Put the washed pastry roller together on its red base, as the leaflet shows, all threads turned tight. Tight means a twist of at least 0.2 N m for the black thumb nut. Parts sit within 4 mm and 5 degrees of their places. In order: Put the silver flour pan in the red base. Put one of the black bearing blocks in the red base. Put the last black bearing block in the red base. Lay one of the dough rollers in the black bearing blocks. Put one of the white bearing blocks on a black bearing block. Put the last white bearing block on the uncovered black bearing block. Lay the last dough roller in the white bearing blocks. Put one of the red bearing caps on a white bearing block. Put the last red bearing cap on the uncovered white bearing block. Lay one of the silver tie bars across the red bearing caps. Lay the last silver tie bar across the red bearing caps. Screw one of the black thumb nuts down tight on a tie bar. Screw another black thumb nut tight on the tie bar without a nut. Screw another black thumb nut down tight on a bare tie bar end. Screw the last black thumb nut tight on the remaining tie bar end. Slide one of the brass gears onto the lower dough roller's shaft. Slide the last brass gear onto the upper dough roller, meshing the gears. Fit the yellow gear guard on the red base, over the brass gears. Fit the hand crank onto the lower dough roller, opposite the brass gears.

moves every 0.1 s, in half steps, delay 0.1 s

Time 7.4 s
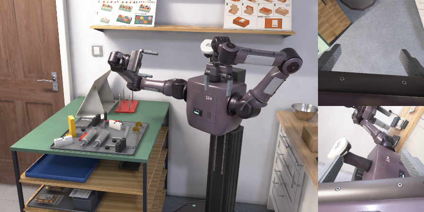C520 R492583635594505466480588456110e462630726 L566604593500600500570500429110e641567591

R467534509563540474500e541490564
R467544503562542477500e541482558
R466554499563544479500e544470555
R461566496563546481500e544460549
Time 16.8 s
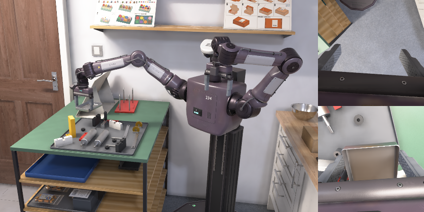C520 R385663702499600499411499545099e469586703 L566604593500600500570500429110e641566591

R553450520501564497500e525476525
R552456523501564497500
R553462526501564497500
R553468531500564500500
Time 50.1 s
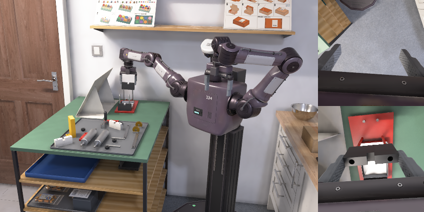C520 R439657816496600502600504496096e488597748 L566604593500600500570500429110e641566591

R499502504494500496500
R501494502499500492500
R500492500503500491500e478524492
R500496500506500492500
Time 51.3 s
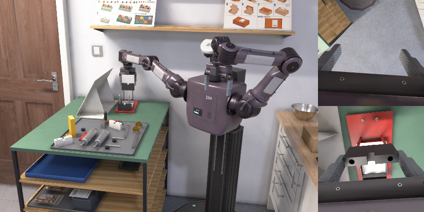C520 R439659816500600500600500496096e484602747 L566604593500600500570500429110e641566591

R504542501
R504562501
R502572499
R502568499
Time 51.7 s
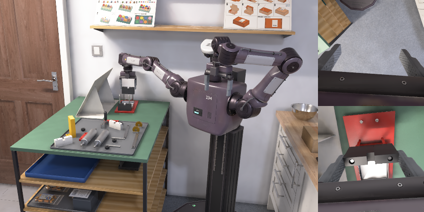C520 R439668816500600500600500496096e485605749 L566604593500600500570500429110e641566591

R503556501
R504542501
R504528501
R503518501500500500511
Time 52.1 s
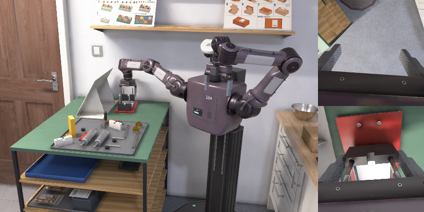C520 R439681816500600500600500496096e486610752 L566604593500600500570500429110e641566591

R503506501
R504500501
hold
hold
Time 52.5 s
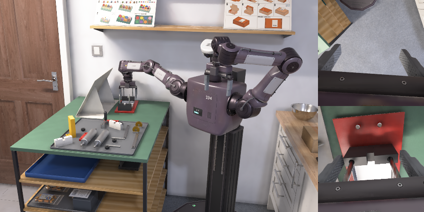C520 R439684817500600500600500496107e486611753 L566604593500600500570500429110e641566591

R501498497
hold
hold
hold
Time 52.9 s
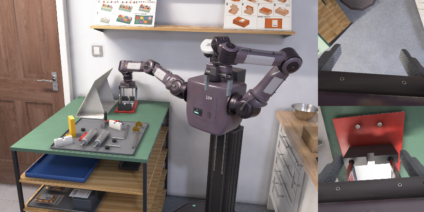C520 R439684817500600500600500496107e486611753 L566604593500600500570500429110e641566591

hold
hold
R504498499
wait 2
R504486499
R503474497
R503462495
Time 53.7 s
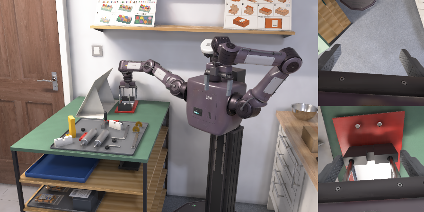C520 R439683816500600500600500496107e486610753 L566604593500600500570500429110e641566591

R502454489
R502452480
R498454469
R494454451e526442489
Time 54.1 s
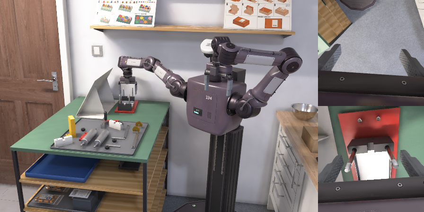C520 R438674814500600500600500496107e487604751 L566604593500600500570500429110e641566591

R492452433e540428487
R491456418e543430483
R490462406500502500460e541444484
R488468401500502500460e536460488
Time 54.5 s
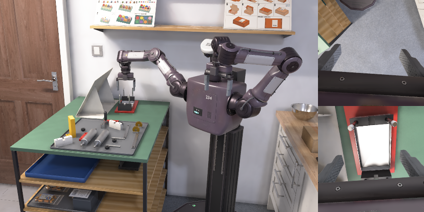C520 R436664800500600501600500496107e495590748 L566604593500600500570500429110e641566591

R486474401498502501460e528462484
R488482401e522468484
R489486398
R489488398498502501464
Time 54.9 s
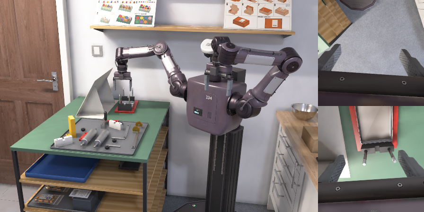C520 R433659778500600501600500494092e503581745 L566604593500600500570500429110e641566591

R487488399
R487492399
R489496398499502498500
R489498398e489492487
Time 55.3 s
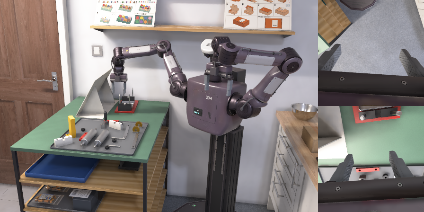C520 R429657755499600500600501493064e505579744 L566604593500600500570500429110e641566591

R489502398498502501500e487488479
R491504398
R493504397498502501500
R491508399
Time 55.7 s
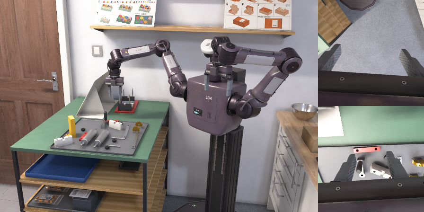C520 R427657732500600500600500492056e502577740 L566605593500600500570500429110e641566591

R491512399500502500500
R493514397
R493514399498502501500
R496518400
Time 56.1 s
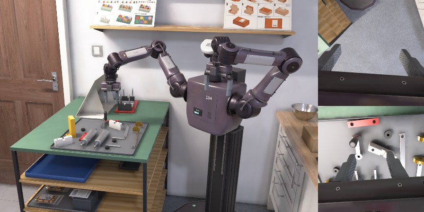C520 R424660709500600501600500490056e494579737 L566604593500600500570500429110e641566591

R496522400498502501500
R494526401
R495528403e456502445
R495532403e456508443
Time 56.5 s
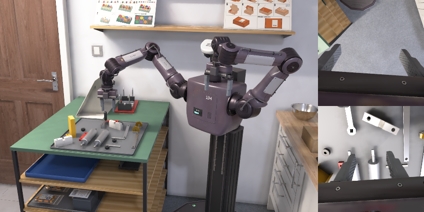C520 R423665686500600500599500489056e484581729 L566604593500600500570500429110e641566591

R495534405498502501500e456516443
R493536411
R492534420
R492532433
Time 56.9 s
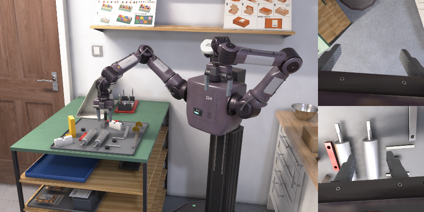C520 R421673665500600500599500488056e475583716 L566604593500600500570500429110e641566591

R492526450e475518458
R494516468e478520474
R497508484e487514486
R500504494e493508492
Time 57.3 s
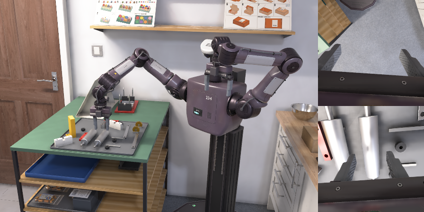C520 R419680653500600500599500488056e469587706 L566604593500600500570500429110e641566591

Re496504495
hold
hold
hold
hold
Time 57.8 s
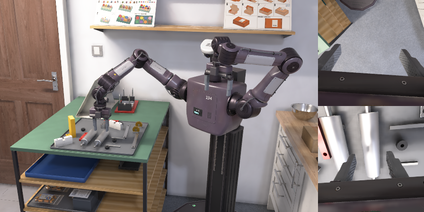C520 R419680652500600500599500488056e469588706 L566604593500600500570500429110e641566591

R503496501
hold
hold
R503498501
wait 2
R502506506
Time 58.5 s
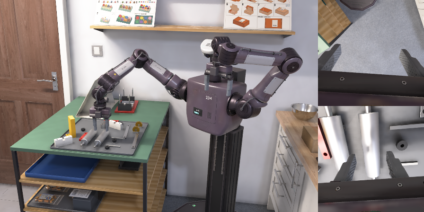C520 R419680652500600500599500488056e469587706 L566604593500600500570500429110e641566591

R503514509
R503530509
R503542508502502499500
R504544505
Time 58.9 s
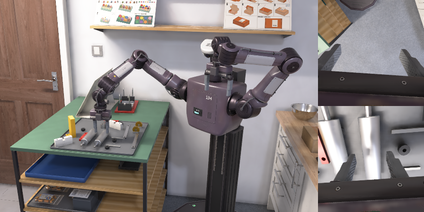C520 R419685654500600500599500487056e468589707 L566604593500600500570500429110e641566591

R503536501
R503526501
R504514501499500503460
R504508499499500503460
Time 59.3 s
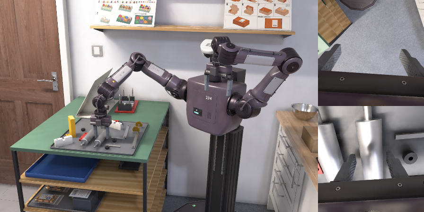C520 R419693654500600500599500487056e466592706 L566604593500600500570500429110e641566591

R502504499500500500460
R503500501500500500460
R500498500500500500461
hold
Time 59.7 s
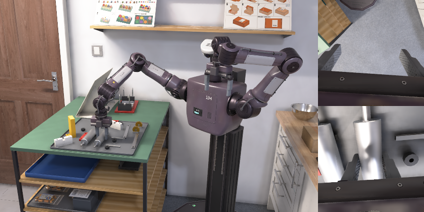C520 R419694654500600500599500487039e465593706 L566604593500600500570500429110e641566591

hold
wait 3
R502486499
R503472501
R505454509
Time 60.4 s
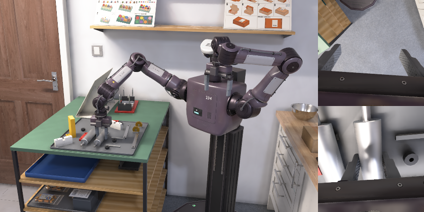C520 R419693654500600500599500487039e465593706 L566605593500600500570500429110e641566591

R509438520
R515430544
R518432566500498500500
R519444582
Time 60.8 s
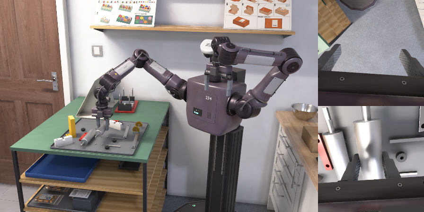C520 R420681662500600500599500487039e470588713 L566604593500600500570500429110e641566591

R520452590500498500500e544482561
R521460594e551478557
R524462595e556472548
R522466598502498499500e555476545
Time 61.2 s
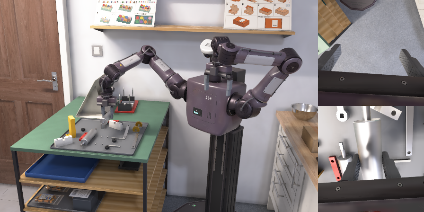C520 R424671682500600500599500489039e479585728 L566604593500600500570500429110e641566591

R521470600e553486543
R519474601e554490541
R520476603501498502500e554488535
R519476601e553488526
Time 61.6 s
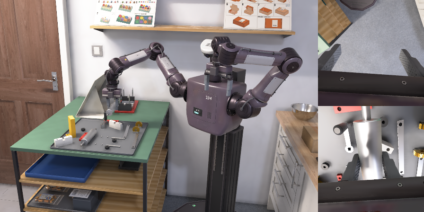C520 R429666707500600500600500490039e495581741 L566604593500600500570500429110e641566591

R519476601e548488518
R517478602502498499500e542488511
R516480602e536488507
R516482602500498500500e531488504
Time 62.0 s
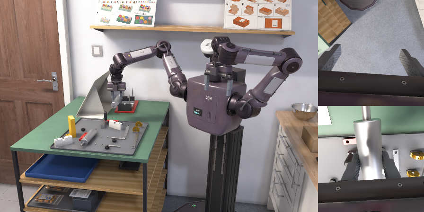C520 R432663727500600500600500492039e503579744 L566604593500600500570500429110e641566591

R516482602e524496509
R516482602
R514484603
R513486601501498502500
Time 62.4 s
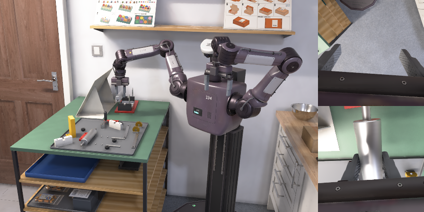C520 R434660750500600500600500492039e509578746 L566604593500600500570500429110e641566591

R513486601
R513486601502498499500
R511488602
R509490602
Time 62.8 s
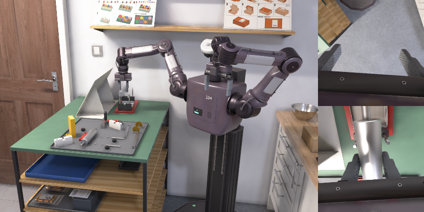C520 R436658773500600500600500494039e508578745 L566604593500600500570500429110e641566591

R511492602501498502500
R510494598
R509496590
R506498574502498499500
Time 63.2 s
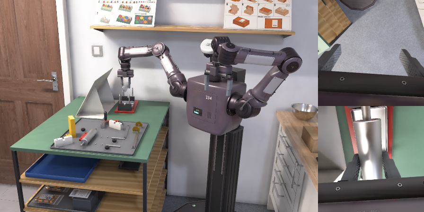C520 R437658795500600500600500495039e500582744 L566604593500600500570500429110e641566591

R504498556
R504498537
R505498521
R505496509
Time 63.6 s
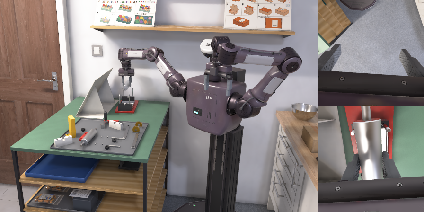C520 R437659807500600500600500496039e492588745 L566604593500600500570500429110e641566591

hold
hold
hold
hold
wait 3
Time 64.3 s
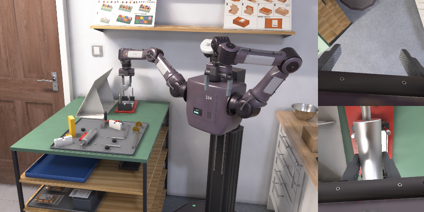C520 R438659807500600501600500496039e491589745 L566604593500600500570500429110e641566591

R504498486
R505502471
R505508458
R505514452
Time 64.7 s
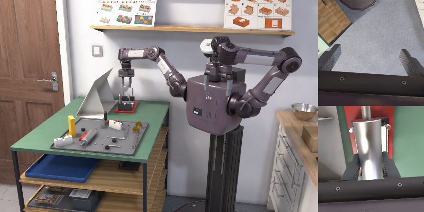C520 R438660803500600501600500496039e493587745 L566604593500600500570500429110e641566591

R504524463498500501500
R502534482
R503548495
R504556499
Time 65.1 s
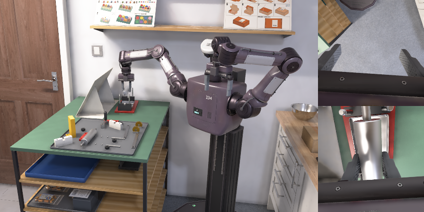C520 R438668797500600500600500496039e499587748 L566604593500600500570500429110e641566591

R504548499
R504530499
R506520498
R504518499
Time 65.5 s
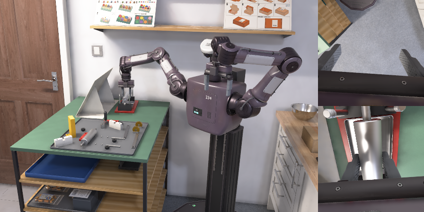C520 R438678797500600500600500496039e500591752 L566604593500600500570500429110e641566591

R502520499
R502528499
R502526499
R503522497
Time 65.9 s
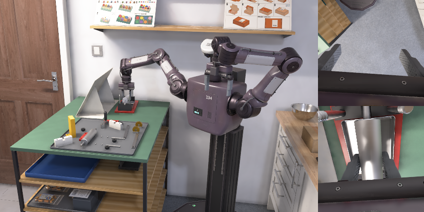C520 R438682797499600499600501496039e500594754 L566604593500600500570500429110e641566591

R503524497
hold
hold
R503516497
R503506497
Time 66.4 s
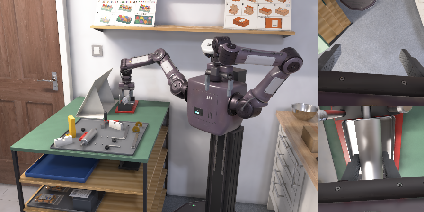C520 R438682797499600500600501496039e500594754 L566605592500600500570500429110e640565591

R503496497
R503484497
R503476497
R504472499
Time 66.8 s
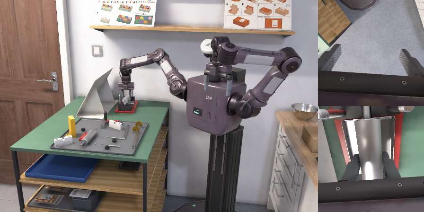C520 R438682797500600500600500496039e500593753 L565604593500600500570500429110e641566591

R504488499
R502508499
R500520500
R502522499
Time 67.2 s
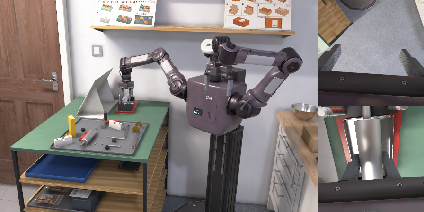C520 R438680797500600500600500496039e500593753 L566604593500600500570500429110e641566591

R504516499
R504522499
R504524499
hold
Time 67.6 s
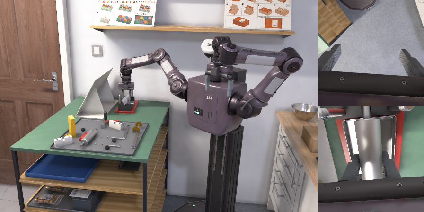C520 R438682797498600501600502496039e500594754 L566604592500600500570500429110e641565591

hold
R503516497
R503506497
R504496499
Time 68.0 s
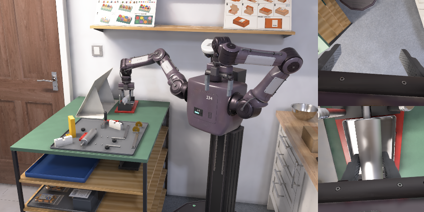C520 R438682797499600500600501496039e500594754 L566605593500600500570500429110e641565591

R504484499
R504476499
R504472501
R504488501
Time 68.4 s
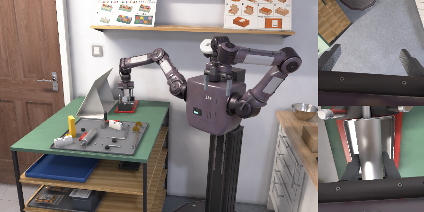C520 R437680797500600500600500496039e500593753 L565604593500600500570500429110e641566591

R504508501
R502522499
R502522499
R504516499
